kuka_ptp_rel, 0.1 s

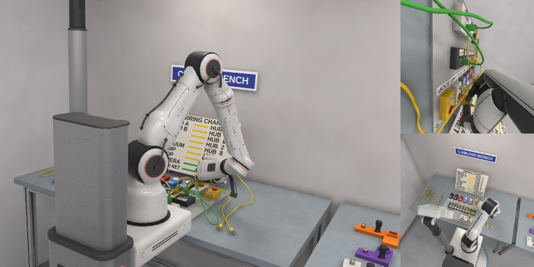R joints 21 30 126 -74 -76 -20, 593 45 82, 79 30 -54, -35 94 1, 1, tips 24 50 155, 26 79 157, 9 64 88, -15 62 78, -32 60 71. Torso joints 573. Base. Camera -860 -716 671, 85 48 -22, 51 -86 6

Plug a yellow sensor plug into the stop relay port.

GRIP(0.4)
